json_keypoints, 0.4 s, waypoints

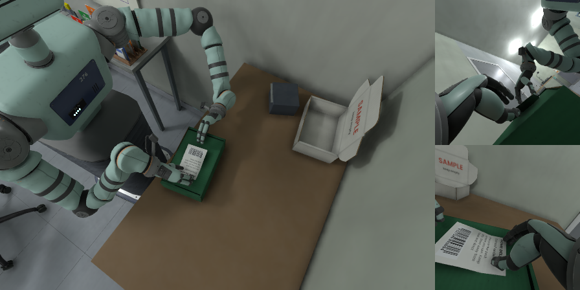R 488 -57 864, 26 43 -87, 94 -32 13, 37, tips 15 14 105, 18 63 105, 4 64 105. L 486 73 881, 2 -87 -50, -1 50 -87, 19, tips 14 -22 105, 18 -53 105, 3 -54 105. Base. Camera 672 -227 1574, -16 40 -90, 92 39 1
{"right": {"points": [456.5, -108.1, 967.9, 460.7, -47.7, 860.5, 514.5, -65.7, 867.6], "thumb": [15.3, 13.8, 104.9], "index": [17.5, 63.1, 105.3], "middle": [3.7, 64.1, 105.3]}, "left": {"points": [483.5, 177.2, 940.8, 486.0, 83.1, 863.9, 486.5, 63.5, 897.9], "thumb": [13.7, -21.7, 104.6], "index": [18.1, -53.2, 105.0], "middle": [3.1, -53.8, 105.0]}, "base": [0.0, 0.0, 0.000]}

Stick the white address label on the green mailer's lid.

{"right": {"points": [457.1, -108.0, 964.1, 459.9, -47.7, 856.0, 516.5, -66.7, 863.8], "thumb": [4.8, 11.0, 103.4], "index": [17.2, 62.8, 105.2], "middle": [2.6, 64.4, 105.4]}, "left": {"points": [484.7, 187.5, 925.3, 486.9, 92.7, 849.6, 487.4, 74.7, 880.8], "thumb": [12.9, -25.0, 104.7], "index": [18.0, -53.0, 105.0], "middle": [3.1, -53.9, 105.0]}, "base": [-0.2, -0.1, 0.000]}
